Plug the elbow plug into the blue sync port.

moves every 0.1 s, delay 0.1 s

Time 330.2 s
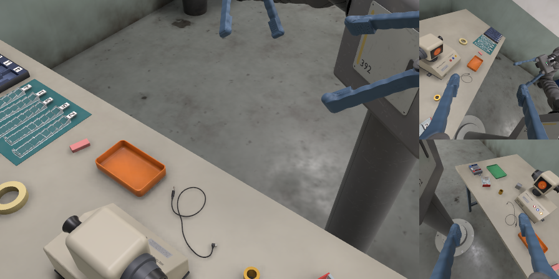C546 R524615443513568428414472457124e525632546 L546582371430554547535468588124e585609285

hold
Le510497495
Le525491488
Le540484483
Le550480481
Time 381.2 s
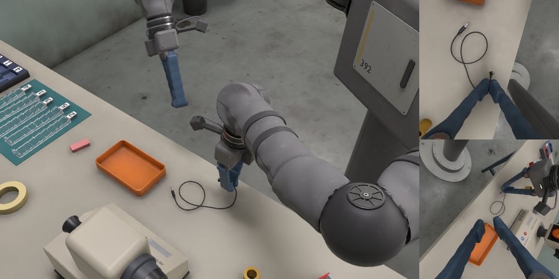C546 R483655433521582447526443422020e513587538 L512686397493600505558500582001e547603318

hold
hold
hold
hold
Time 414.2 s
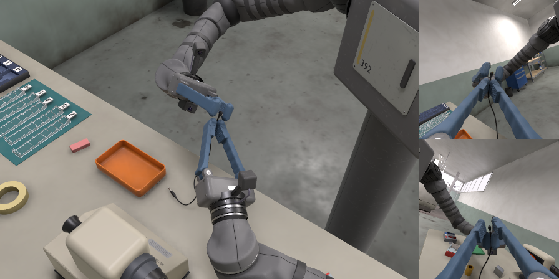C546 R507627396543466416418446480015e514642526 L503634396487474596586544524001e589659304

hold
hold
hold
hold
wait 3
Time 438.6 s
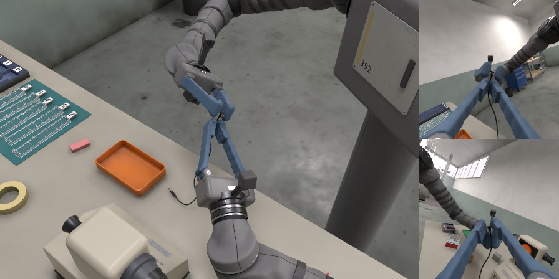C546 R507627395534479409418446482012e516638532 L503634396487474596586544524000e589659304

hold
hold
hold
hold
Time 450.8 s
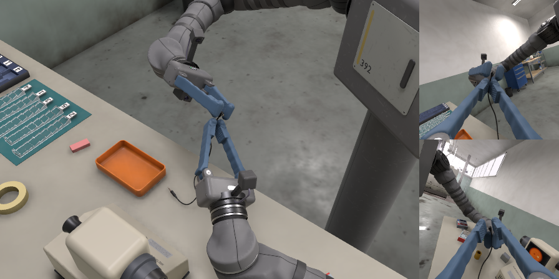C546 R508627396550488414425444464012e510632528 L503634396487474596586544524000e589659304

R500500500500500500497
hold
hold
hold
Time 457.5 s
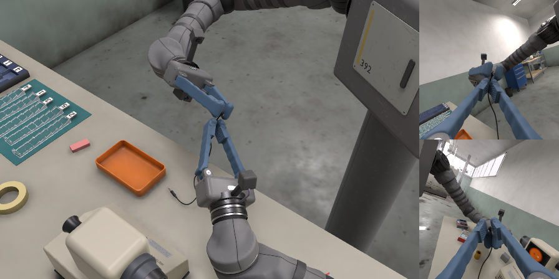C546 R508627396550488414425444464009e510632528 L503634396487474596586544524000e589659304

hold
hold
hold
hold
hold
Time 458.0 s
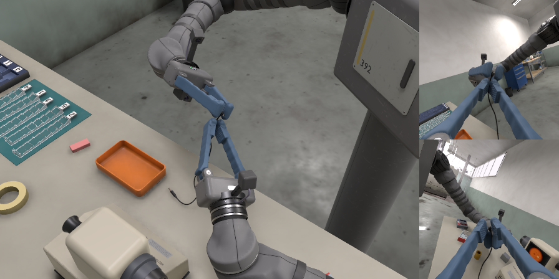C546 R508627396550488414425444464009e510632528 L503634396487474596586544524000e589659304

hold
hold
R500500501
hold
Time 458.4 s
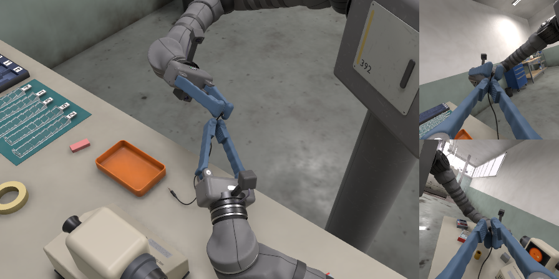C546 R508627396550488414425444464009e510632528 L503634396487474596586544524000e589659304

hold
hold
hold
hold
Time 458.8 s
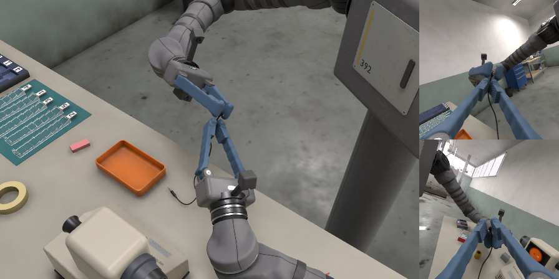C546 R508627396550488414425444464009e510632528 L503634396487474596586544524000e589659304

hold
hold
hold
hold
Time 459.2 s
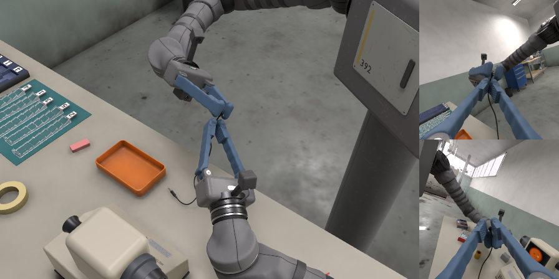C546 R508627396550488414425444464009e510632528 L503634396487474596586544524000e589659304

hold
hold
hold
hold
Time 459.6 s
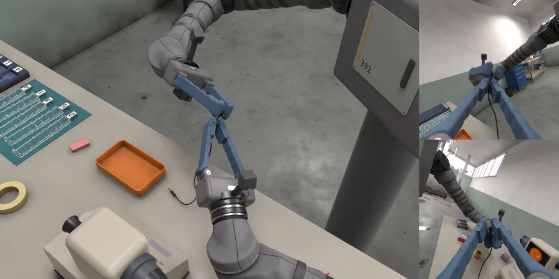C546 R508627396550488414425444464009e510632528 L503634396487474596586544524000e589659304

hold
hold
hold
hold
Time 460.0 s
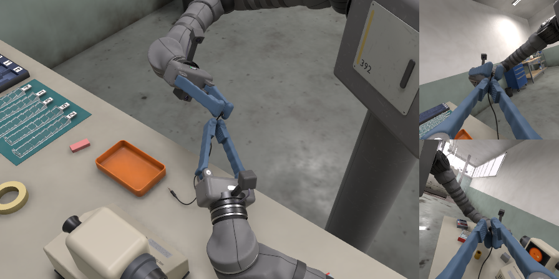C546 R508627396550488414425444464009e510632528 L503634396487474596586544524000e589659304

hold
hold
R499500500
hold
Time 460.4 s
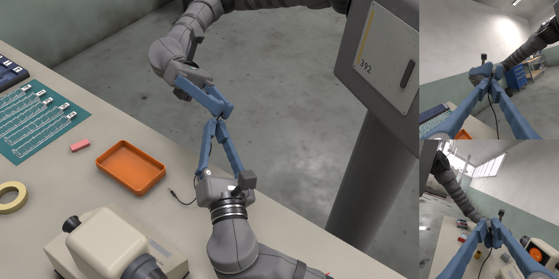C546 R508627396550488414425444464009e510632528 L503634396487474596586544524000e589659304

hold
hold
hold
hold
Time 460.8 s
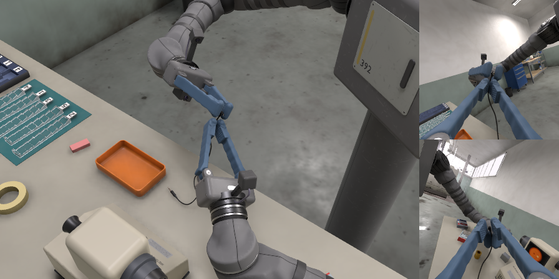C546 R508627396550488414425444464009e510632528 L503634396487474596586544524000e589659304

hold
hold
hold
hold
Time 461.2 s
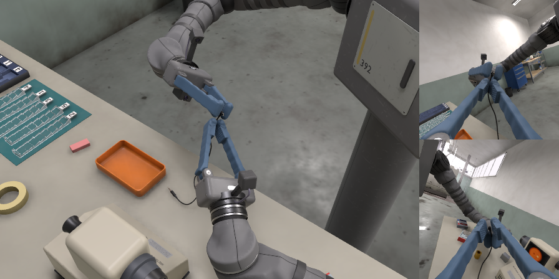C546 R508627396550488414425444464009e510632528 L503634396487474596586544524000e589659304

hold
hold
hold
R500500500500500500503
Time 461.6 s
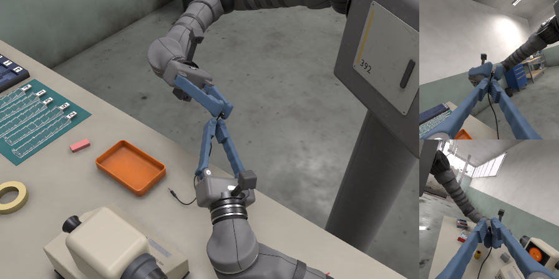C546 R508627396550488414425444464009e510632528 L503634396487474596586544524000e589659304

R500500500500500500503
R500500500500500500503
R500500500500500500503
R500500500500500500503
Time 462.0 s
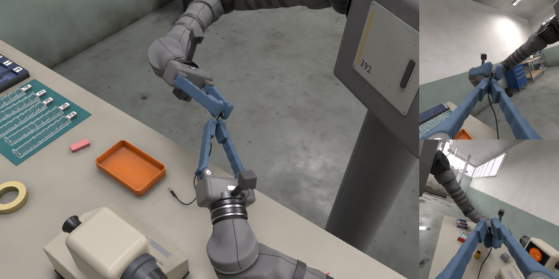C546 R508627396550488414425444464012e510632528 L503634396487474596586544524000e589659304

R500500500500500500496
hold
hold
hold
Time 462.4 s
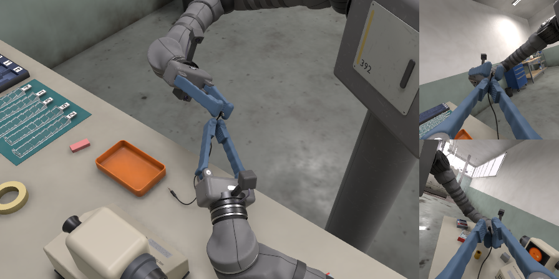C546 R508627396550488414425444464008e510632528 L503634396487474596586544524000e589659304

R500500500500500500497
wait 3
L500500500500500499510
L500500500500500499508
hold
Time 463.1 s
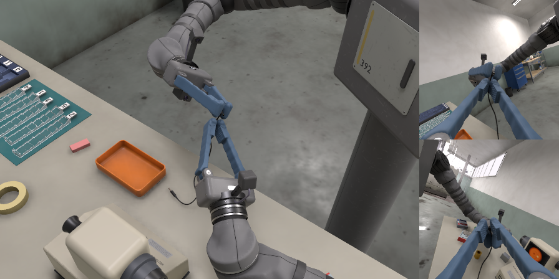C546 R508627396550488414425444464005e510632528 L503634396487474596587544524000e589659304

hold
hold
hold
L500502497500500500505
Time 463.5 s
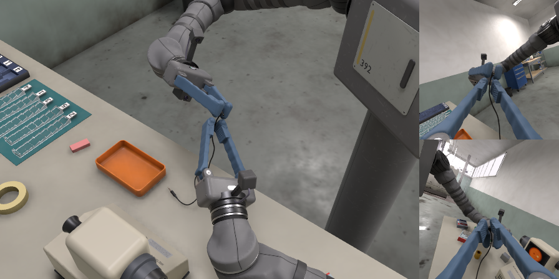C546 R508627396550488414425444464005e510632528 L503634396487474596587544524007e589659304

L499506490
R497500499502502499500 L499510482499499499523
R490501494508506499500 L501510478497499496500
R482502489513511498500e496477507 L503507477494498493500
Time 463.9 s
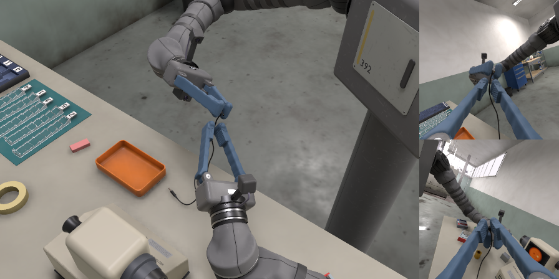C546 R508627396550488414425444464005e510632528 L503635394486474596587543524007e590659303

R476502485517515498500 L505501480491496489500
R473502484519517498500 L507495482488495486500
R472502483520518498500 L509491483486494484500
R472502484520518497500 L510489484484493483500
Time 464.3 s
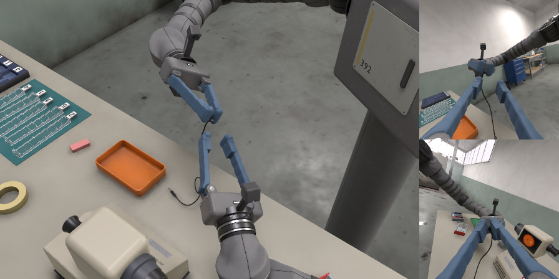C546 R500628391536504407419452467005e508622530 L504636387480486597591535524030e596650294

R472502484520518497500 L510488484484493483500
R472502484520518497500 L510488484484493482500e515447470
R472502484520518498500 L510488484484493482500e513446474
R471503484521518498500 L510488484484493482500e512447478
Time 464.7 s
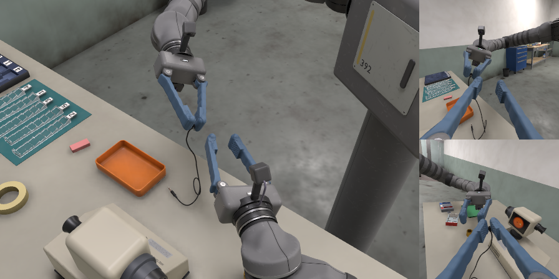C546 R493629387521521404412461472005e505611528 L507633382473504596594524525030e600639286

R471505485521518498500 L511488484484493482500e510449482
R471510486521518497500 L511489483485493482500e508452485
R471517487521518497500 L511489483485493482500
R471524487521518498500 L510489484486494484500
